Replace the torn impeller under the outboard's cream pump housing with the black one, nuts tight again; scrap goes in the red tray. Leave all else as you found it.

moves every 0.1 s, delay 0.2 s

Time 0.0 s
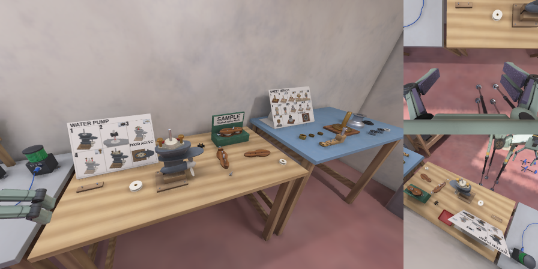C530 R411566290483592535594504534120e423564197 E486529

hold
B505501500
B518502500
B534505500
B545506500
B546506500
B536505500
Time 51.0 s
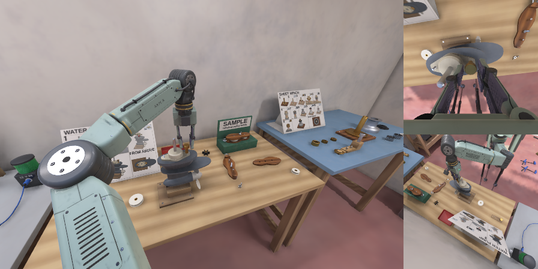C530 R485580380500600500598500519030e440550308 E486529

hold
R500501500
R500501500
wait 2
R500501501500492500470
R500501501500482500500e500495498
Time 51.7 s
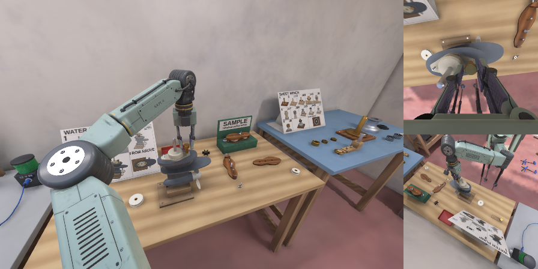C530 R485580380500600500598500519030e440550308 E486529

R500501501500466500500
R500500500501452501500e501489495
R500500500500444500500
R500500500500442500500e502487494
R500500500500443500500
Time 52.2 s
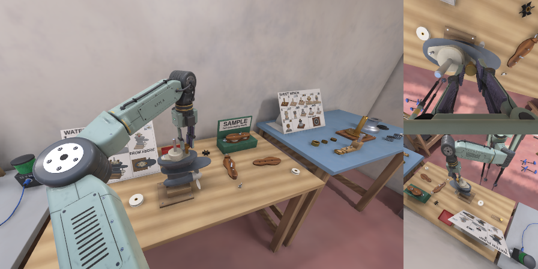C530 R485581380500600500573500568025e440548307 E486529

R500500500500442500500e503485493
R500500501500443500500
R500500501500442500500e501497499
R500500501500442500500
R500499501500441500500e500503502
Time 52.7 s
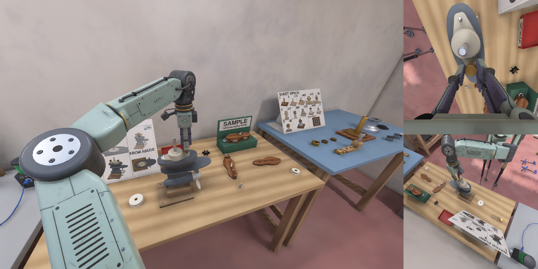C530 R485581380500600500478500598024e441541304 E486529

R500499501500443500500
R500499501500442500500
R500499501500443500500e501500501
R500499501500442500500
R500499501500442500500e500502502
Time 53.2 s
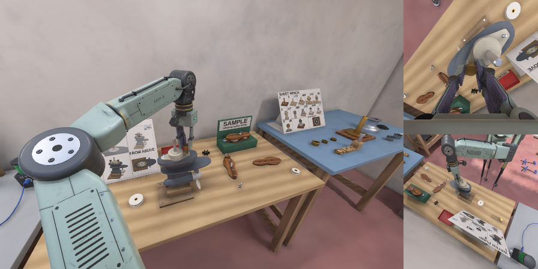C530 R485580380500600500405500530024e441541304 E486529

R499499501500441500500
R499499501500441500500e500501501
R499499501500443500500
R499499501500443501500e501499500
R499499501500441501500e499503501
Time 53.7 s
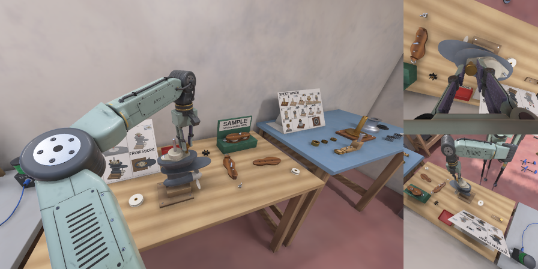C530 R485581380500600500420500440024e441541304 E486529

R499499501500443501500
R499499500500442500500e500499499
R499499500500441500500e500499499
R499499500500445501500
R499499500500465501500
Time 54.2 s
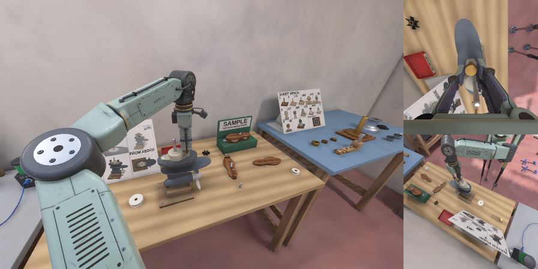C530 R485581380500600500521500402024e441541304 E486529

hold
R499499500500498500500
hold
R499499500500501500514
R500499500500508500506
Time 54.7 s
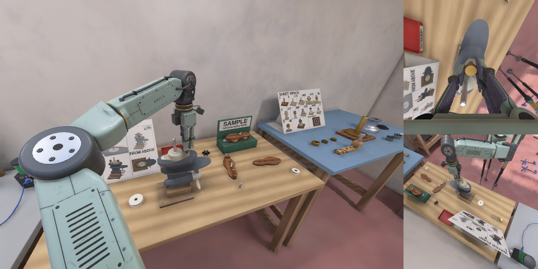C530 R485581380500600500559500419024e442540304 E486529

R500500500500518500500
R501501500500535500500e498507503
R500501500500550500500
R500500500500556500500
R500500500500557500500e498511504
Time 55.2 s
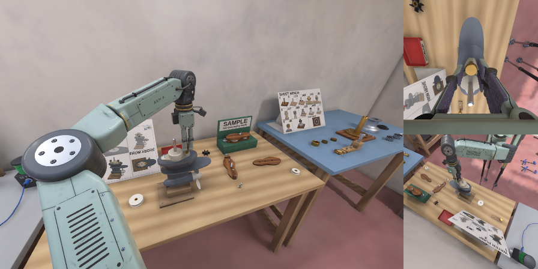C530 R485581380500600500526500403030e441542304 E486529

R500500500500557500500
R500500500500557501500
R500500500500558500500e500510506
R500500500500558500500
R500500500500556500500e500508504
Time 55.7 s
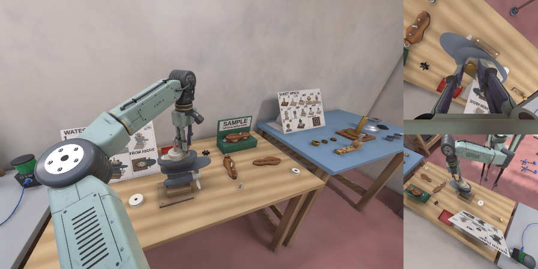C530 R485580380500600500430500429030e440549307 E486529

R501500500500557500500e501498500
R500500500500558501500e501496499
R499500500500557501500
R500500500500559500500e500500500
R500501500500558500500e500495498
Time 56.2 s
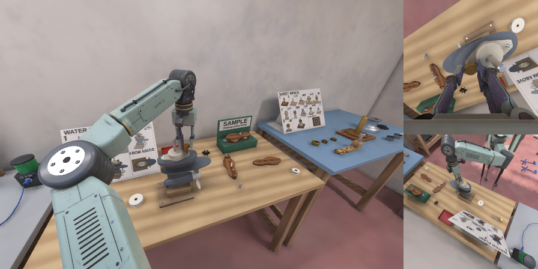C530 R485580380500600500401500513030e440550308 E486529

R500500499500557500500
R500500500500558500500e500503502
R500500501500557500500e501495499
R500500500500559501500e501496499
R500499499500557501500
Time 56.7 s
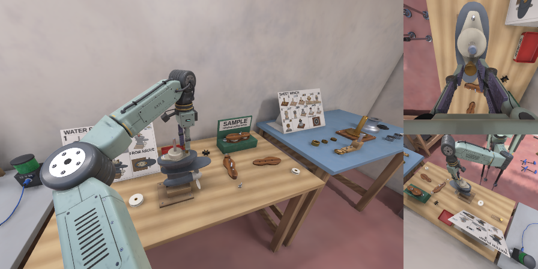C530 R485580380500600500473500596030e440551308 E486529

R500500500500558500500e500499500
R500501501500558500500e500496499
R500500500500557500500
R500500500500557500500e500500500
R500500500500554500500e500494497
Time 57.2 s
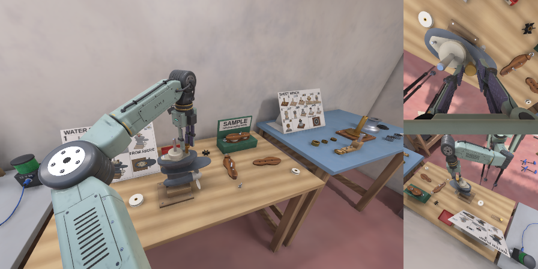C530 R485580381500600500569500572030e440550308 E486529

R500499499500535500500
hold
hold
hold
R500500500500492500470
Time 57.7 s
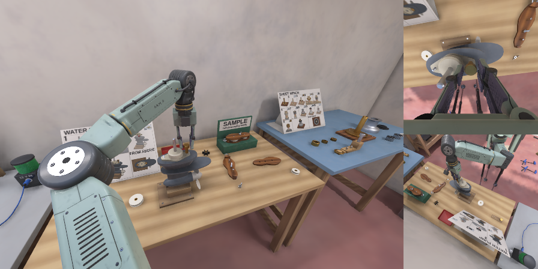C530 R485580380500600500598500518030e440550308 E486529

R500500500500481500500
R500500500500465500500e502491498
R500500500500451500500
R500500500500444500500e502487495
R500500500500443500500
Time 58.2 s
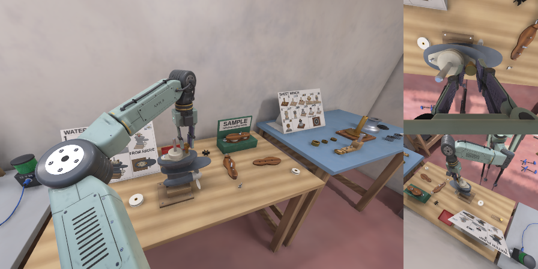C530 R485580380500600500585500552025e440549308 E486529

R500500500500441500500e503486495
R500500501500442500500
R500500501500442500500e504486495
R500500501500443500500e502495499
R500500501500442500500
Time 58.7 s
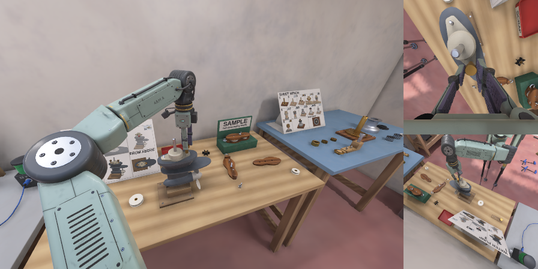C530 R485580380500600500498500600024e441543305 E486529

R500500501500441500500
R500500501500442500500e501500501
R500500501500442500500
R500500501500442500500e500503502
R500500501500443500500
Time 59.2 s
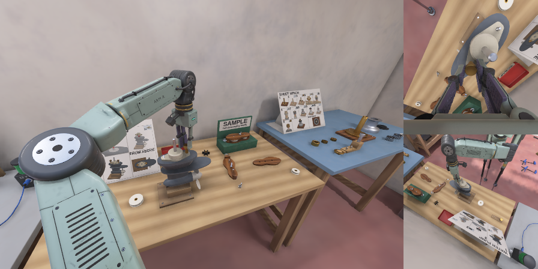C530 R485580380500600500418500557024e441541304 E486529

R500499501500442500500e500501501
R499499501500443500500
R499499501500442500500e501499500
R499499501500442501500e500503502
R499499501500443501500
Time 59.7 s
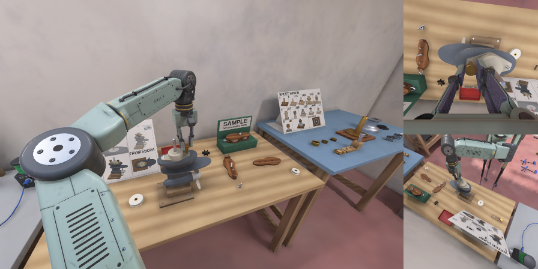C530 R485580380500600500414500449024e442541304 E486529

R499499501500442501500e500502501
R499499500500441501500
R499499500500442500500
R499499500500441500500
R499499500500446501500e501498499
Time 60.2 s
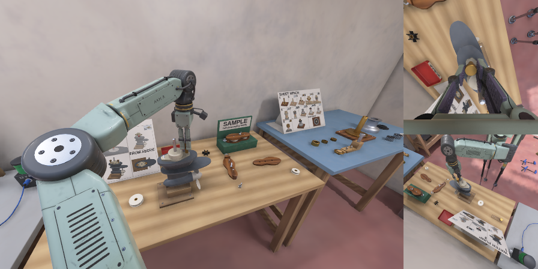C530 R485580380500600500501500400024e442541304 E486529

R499499500500466501500
hold
hold
R500499500500500500500
hold
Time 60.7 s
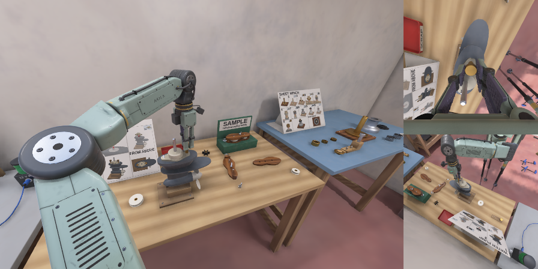C530 R485580380500600500559500419024e442540304 E486529

hold
R499499500500508500514
R499499500500519500506
R500500500500535500500
R501501500500549500500e498511505
R501501500500556500500
R500500500500557500500e498511505
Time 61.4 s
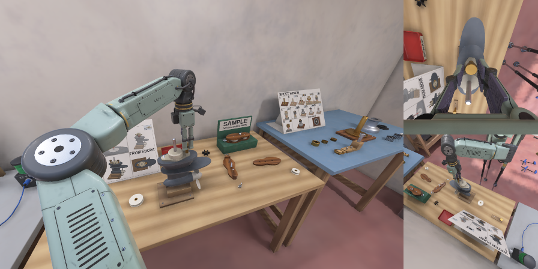C530 R485580380500600500535500406030e441542305 E486529

R500500500500557500500
R500500500500557500500e499510505
R500500500500558500500
R500500500500559500500e500509505
R500501500500558500500e500505503
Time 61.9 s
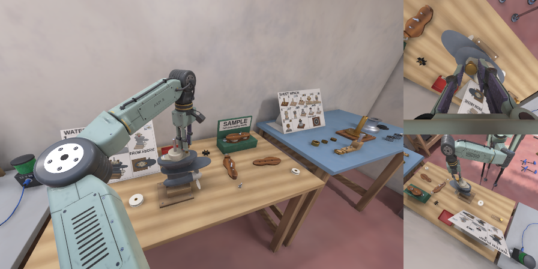C530 R485580380500600500439500421030e440548307 E486529

R500500500500558501500e501497499
R500500500500558501500e501498500
R500499500500557500500
R500500500500557500500e500498499
R500501500500557500500e500495498
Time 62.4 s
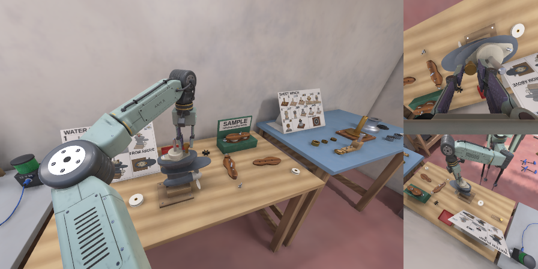C530 R485580380499600500401499515030e440550308 E486529

R500500499500557500500
R500500500499557500500e500501500
R500500501499559500500e502496499
R500499500500558500500
R500499499500557500500e499504501
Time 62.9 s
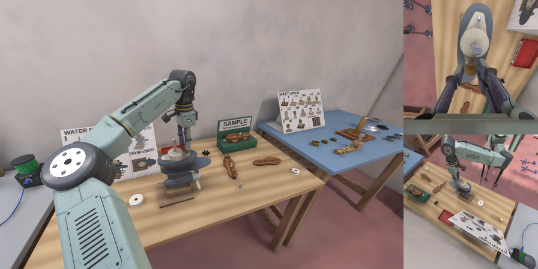C530 R485580380500600500452500588030e440551309 E486529

R500501500500558500500e500496498
R500501501500557500500e500497498
R500500500500557500500
R500500500500559500500e500499500
R500500500500554500500e500495498
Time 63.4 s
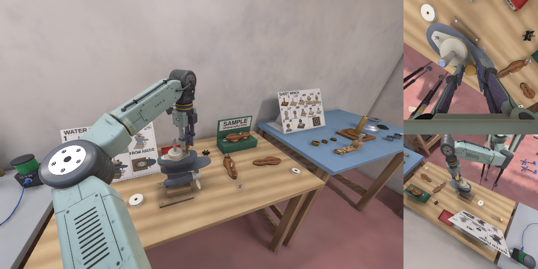C530 R485580380500600500561500580030e440550308 E486529

R500499500500534500500
R500500500500514500500
hold
hold
R500499499500491500470
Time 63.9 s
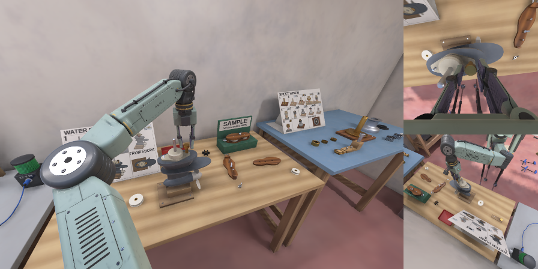C530 R485580380500600500598500518030e440551309 E486529

R500500499500481500500e499495496
R500500500500465500500
R500499500500451500500e501490495
R500499500500444500500
R500499500501442500500e501487494
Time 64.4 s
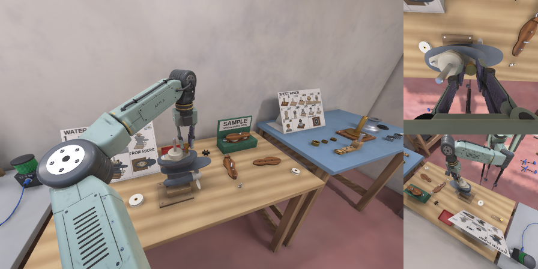C530 R485580380500600500590501544025e440549308 E486529

R500499500501442500500
R500499500500443500500e502486493
R500499500500442500500
R500499500500443500500
R500499500500443500500e501497499
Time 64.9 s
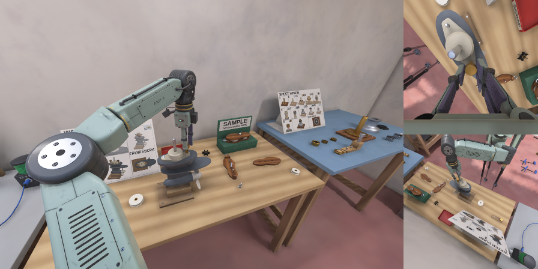C530 R485580380500600500508500600024e441543305 E486529

R500499500500441500500
R499499500500443500500e500502501
R499499500500442501500
R499499500500441500500e500503502
R500499500500442500500
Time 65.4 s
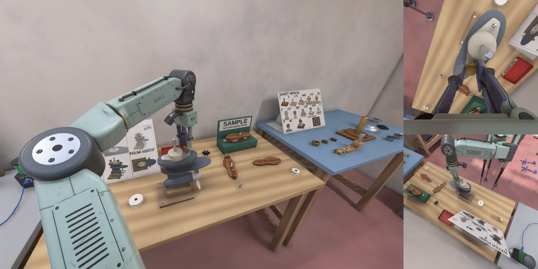C530 R485580380500600500419500558024e441541304 E486529

R500499500500442500500
R500499500500442500500e500499500
R499499500500442500500
R500499500500443500500e500502501
R500499500500442500500
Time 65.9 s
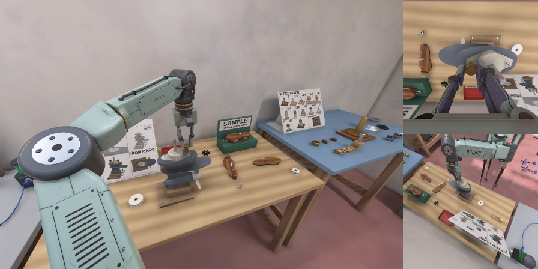C530 R485580380500600500406500467024e442541304 E486529

R500499500500441500500e500501501
R500499499500441500500
R500499500500443500500
R500499500500443500500
R500499500500446500500
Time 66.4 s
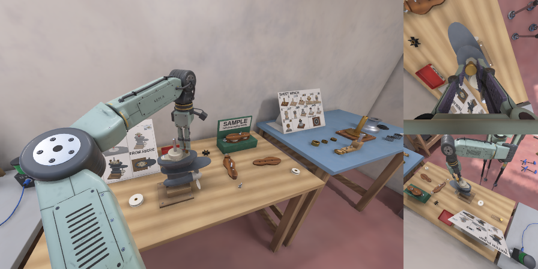C530 R485580380500600500491500400024e442541304 E486529

R500499500500465500500
R500499500500486500500
hold
hold
hold
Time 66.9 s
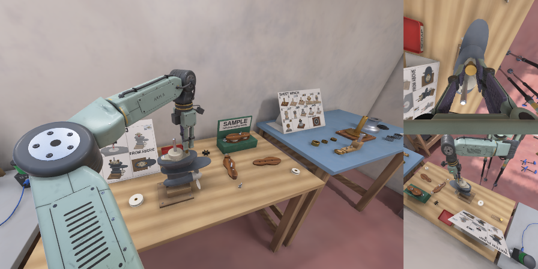C530 R485580380500600500559500419024e443537302 E486529

hold
R500498500
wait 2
R500498500500508500515
R500498500500518500506e500502501
R500499500500534500500
R500500499500547500500
R500501500500553500500e497512506
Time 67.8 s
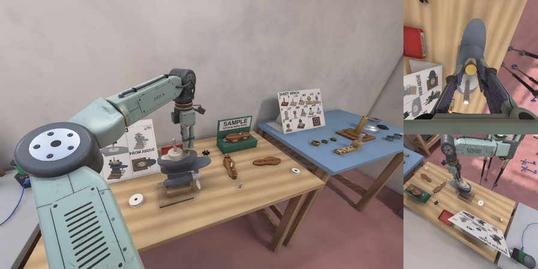C530 R485579380500600500544500410030e443538303 E486529

R500501500500553500500
R500500500500554500500e498510506
R500500500500555501500
R501500500500554501500
R501501500499555500500e500511505
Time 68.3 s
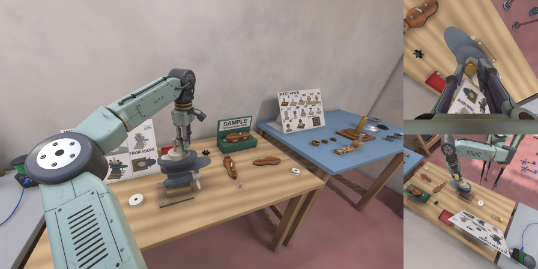C530 R485579380500600500452500412030e441544305 E486529

R500500500499555500500
R499499500500555500500
R500500500500555500500e499509504
R500501500500555500500e500500500
R500500500500555500500e500495498
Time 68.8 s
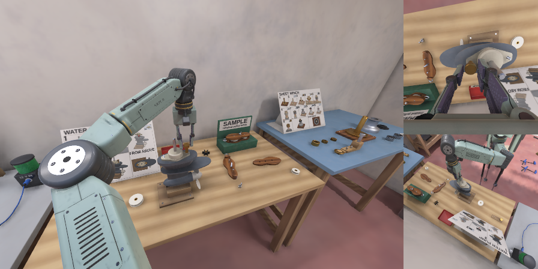C530 R485579380500600500400500492030e440550308 E486529

R500500500500554500500
R500500500500555500500e500505502
R500501500500554500500e500497498
R500500500500554500500e500495497
R500499500500554500500
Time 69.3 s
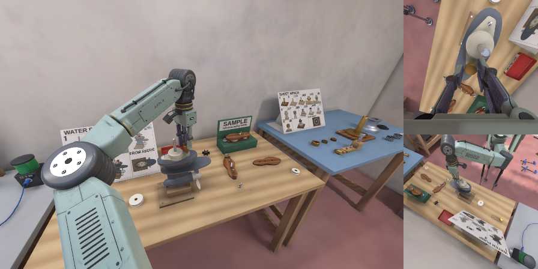C530 R485579380500600500439500579030e440551309 E486529

R500500500500554500500e500500500
R500500500500554500500e500495498
R500499499500554500500
R500500500500555500500e500506502
R500501501500555500500e500497498
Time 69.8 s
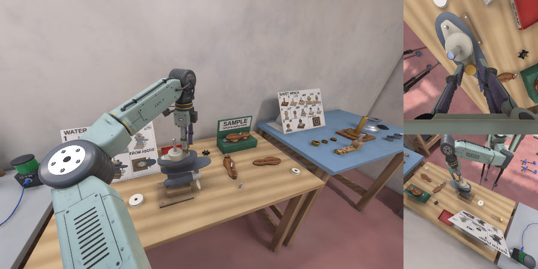C530 R485579380500600500532500595030e440550308 E486529

R500500500500555500500e500495498
R500499499500554500500
R500500500500551500500e499508502
R500501501500533500500
R500500500500512500500
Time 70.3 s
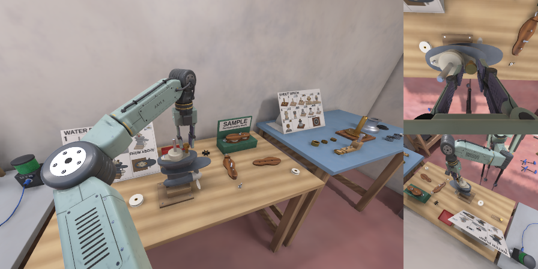C530 R485580380500600500597500526030e440551309 E486529

R500500500500502500500
R500500500
hold
hold
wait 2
R500501500
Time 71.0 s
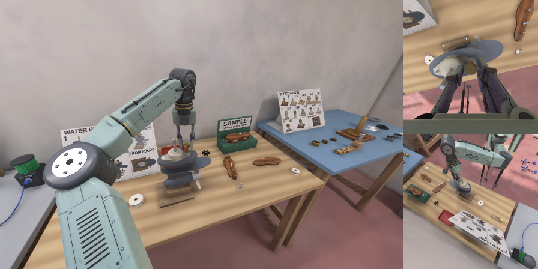C530 R485579380500600500600500506030e440552309 E486529

hold
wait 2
R500500500500492500470
R500501500500482500500
R500501500500466500500e499494496
R500500500500452500500
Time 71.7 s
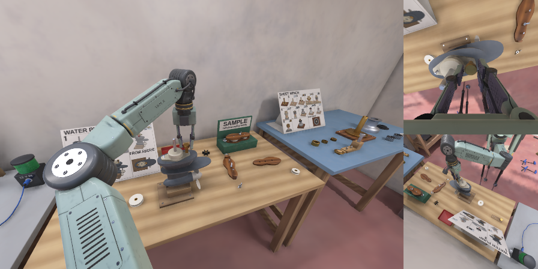C530 R485580380500600500599500510029e440552309 E486529

R500500500500445500500e500490494
R500500500500445500500
R500500500501444500500e500488494
R500500500500444500500
R500500500500445500500e502487494
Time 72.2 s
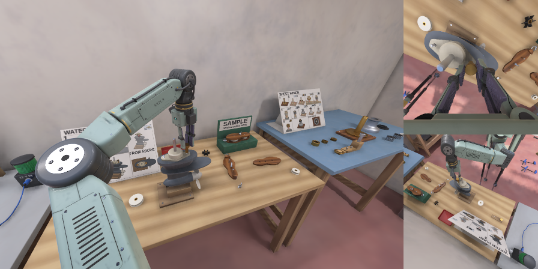C530 R485580380500600500561500580024e440548307 E486529

R500500500500444500500
R500500500500444500500e503486493
R500500500500443500500
R500500500500444500500e500498499
R500500500500445500500
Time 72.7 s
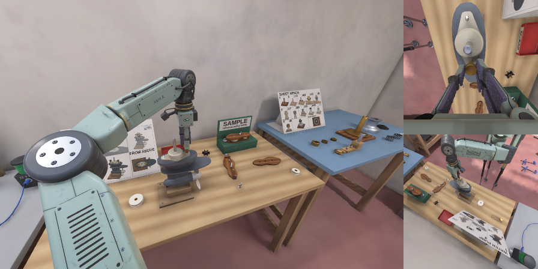C530 R485580380500600500465500594024e441542304 E486529

R500500500500445500500e500500500
R499500500500445500500
R499500500500444500500e501499501
R499500500500445500500e499503502
R500500500500445500500
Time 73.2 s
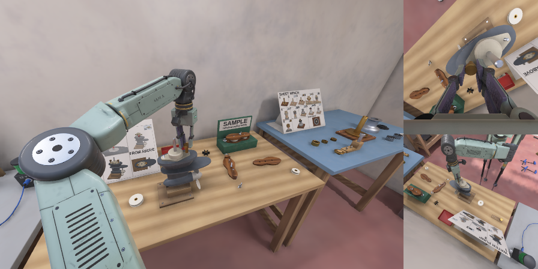C530 R485580380500600500402500520024e442540304 E486529

R500500500500445500500e500502502
R500500500500443500500
R499500500500444500500
R500500500500444500500e500501500
R500500500500445500500
